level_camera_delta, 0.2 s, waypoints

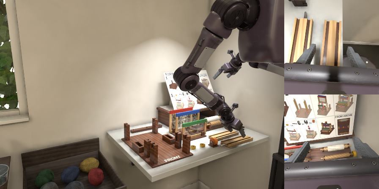R 525 170 1357, -29 67 68, 91 -3 42, 110. L 555 472 1137, 57 77 29, 46 0 -89, 77. Base. Camera 537, 0 21 98, 100 0 0

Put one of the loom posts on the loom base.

R499500500500500500500 L489513488500500499500
